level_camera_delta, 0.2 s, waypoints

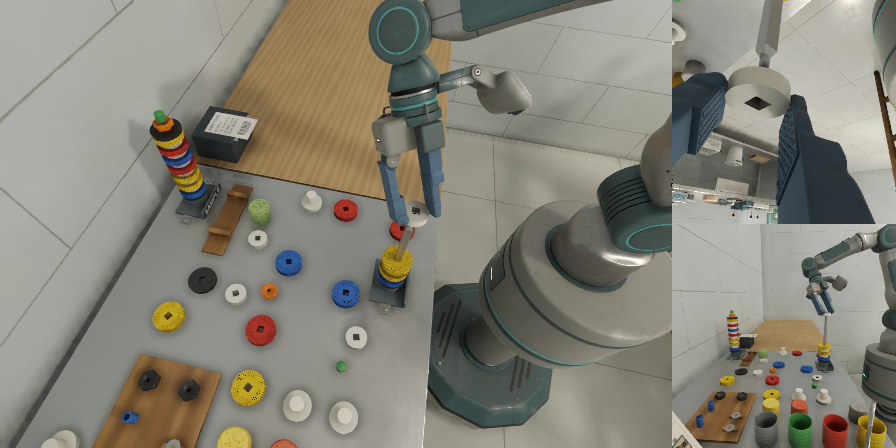R 162 441 326, 27 81 -52, 94 -10 33, 40. Camera 714, 3 83 55, 100 -4 0

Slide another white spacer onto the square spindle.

R500519500500500500487
